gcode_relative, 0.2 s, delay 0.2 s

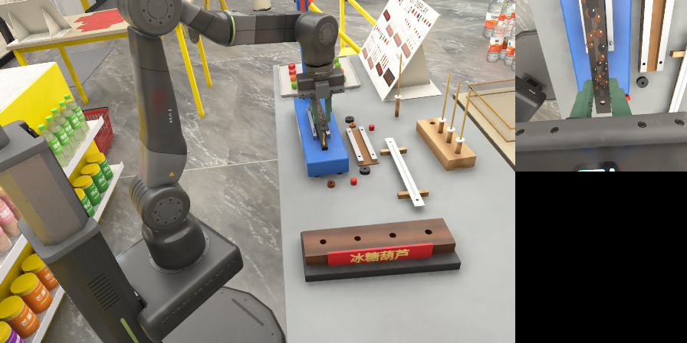R 485 -164 144, 0 0 -100, 72 -69 0, 21. Base. Camera -206 -726 664, 50 63 -60, 70 -70 -15

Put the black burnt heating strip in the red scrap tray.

G91 G1 X-36.4 Y-31.0 Z-1.3 A0.1 B-0.1 C-4.5 S0.0
